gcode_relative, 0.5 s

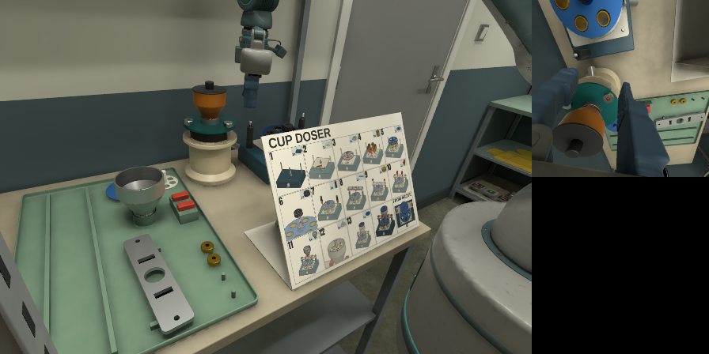R 673 151 246, 0 2 -100, -89 46 1, 63. Base. Camera -3 557 483, 70 -50 -50, -54 -84 8

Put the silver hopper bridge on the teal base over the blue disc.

G91 G1 X-95.8 Y88.7 Z-24.3 A1.1 B1.0 C-14.9 S62.7
